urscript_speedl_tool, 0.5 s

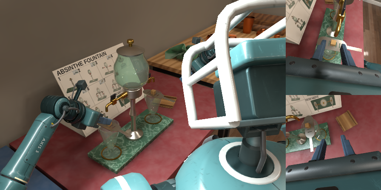R 171 488 973, -51 77 38, 61 1 79, 40. L -144 518 722, 47 64 61, 80 0 -60, 40. Base. Camera 709, -1 51 86, 100 1 0

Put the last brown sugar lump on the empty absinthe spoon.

speedl(in_tool([-0.001, -0.001, -0.041, 0.00, 0.00, 0.00]), a=5) # right
rq_move(115) # right
speedl(in_tool([-0.068, 0.000, -0.186, 0.00, -0.01, -0.01]), a=5) # left
rq_move(117) # left
set_base([0.000, 0.000, 0.000])
